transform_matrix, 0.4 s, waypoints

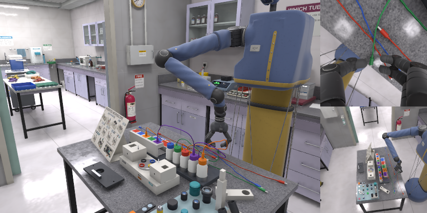R 446 -120 48, 0 0 -100, 54 -84 0, 28, tips 0 -26 159, 15 25 160, -15 24 160. Base. Camera 1669 499 690, -71 -65 -27, -68 74 -1
matrix: 0.841 0.542 -0.001 0.446 0.542 -0.841 0.004 -0.120 0.001 -0.004 -1.000 0.048; gripper: 0.028; thumb: 0.000 -0.026 0.159; index: 0.015 0.025 0.160; middle: -0.015 0.024 0.160
base: 0.000 0.000 0.000

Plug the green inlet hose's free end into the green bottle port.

matrix: 0.751 0.660 0.003 0.443 0.660 -0.751 0.002 -0.117 0.003 0.000 -1.000 0.007; index: 0.015 0.024 0.160
